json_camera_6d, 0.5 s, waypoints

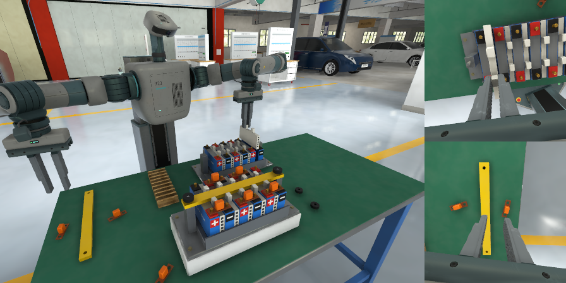R -445 129 595, 2 91 42, -95 15 -28, 32. L 162 -79 986, 1 90 43, -91 19 -37, 12. Base. Camera 538, -2 -91 -42
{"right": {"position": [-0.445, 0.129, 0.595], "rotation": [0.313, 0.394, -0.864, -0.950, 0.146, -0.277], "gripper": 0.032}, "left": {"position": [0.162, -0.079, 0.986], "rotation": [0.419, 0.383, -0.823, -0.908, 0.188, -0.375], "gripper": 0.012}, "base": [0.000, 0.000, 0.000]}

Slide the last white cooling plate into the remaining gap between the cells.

{"right": {"position": [-0.445, 0.129, 0.595], "rotation": [0.313, 0.394, -0.864, -0.950, 0.146, -0.277], "gripper": 0.032}, "left": {"position": [0.163, -0.038, 1.005], "rotation": [0.419, 0.381, -0.824, -0.908, 0.188, -0.375], "gripper": 0.000}, "base": [0.000, 0.000, 0.000]}
